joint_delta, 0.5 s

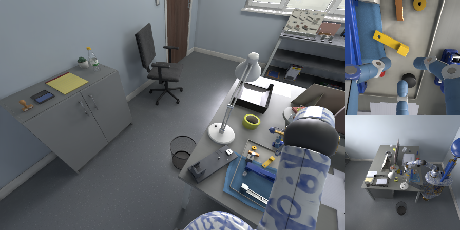R joints -9 52 -28 73 24 62 5, 626 -73 103, -1 -1 -100, 90 -44 0, 40, tips 0 -28 146, 24 14 147, -24 13 146. Torso joints 478. Base. Head 31 46. Camera 9 193 764, 59 36 -72, 52 -85 0

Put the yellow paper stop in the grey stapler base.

R503525514511506461486499t500500500i500499500m500499500 B500500500
